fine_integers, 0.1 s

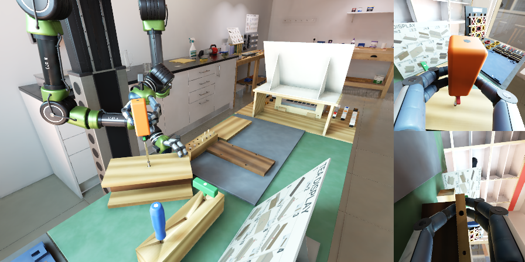R 496 -73 95, 99 -16 0, 0 0 100, 8, tips 0 -9 144, 12 16 146, -12 16 146. L 446 -188 274, 68 -63 -38, -68 -73 -1, 35, tips 0 28 145, 12 -24 144, -12 -24 144. Base. Camera 932 -538 534, -55 70 -46, 79 61 -1
49628,-7338,9487,12808,10922,10906,784,0,-936,14395,1151,1563,14577,-1152,1553,14580,44557,-18850,27381,21611,-8519,14478,3486,0,2793,14531,1152,-2424,14431,-1151,-2381,14389,0,0,0

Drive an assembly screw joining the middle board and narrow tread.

49610,-7402,9430,12852,10936,10884,0,0,2574,11888,1151,-1924,12582,-1151,-1933,12496,44555,-18797,26724,21579,-8795,14327,1969,0,-1529,12228,1151,903,12979,-1152,786,13019,-5,-3,-1
